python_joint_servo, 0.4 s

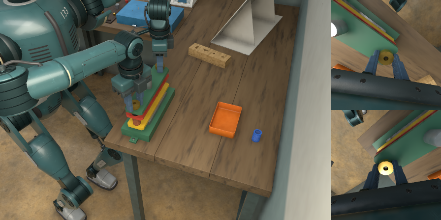R joints 107 12 -100 98 -73 82 94, 397 20 138, -1 0 -100, 18 98 0, 31. L joints 109 60 -100 127 -78 89 -80, 353 222 138, -1 -1 -100, -57 82 0, 31. Torso joints 319. Base. Camera 845 -474 765, -40 59 -70, 84 55 -2
right.servo_j([1.872, 0.209, -1.740, 1.705, -1.282, 1.434, 1.633])
right.gripper.move(0.031)
left.servo_j([1.895, 1.048, -1.748, 2.209, -1.367, 1.559, -1.389])
left.gripper.move(0.031)
torso.move(0.319)
base.move(0.000, 0.000, 0.000)

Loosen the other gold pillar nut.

right.servo_j([1.819, 0.224, -1.684, 1.711, -1.329, 1.477, 0.782])
right.gripper.move(0.022)
left.servo_j([1.917, 1.034, -1.775, 2.206, -1.362, 1.553, -0.522])
left.gripper.move(0.022)
base.move(0.000, 0.000, -0.001)
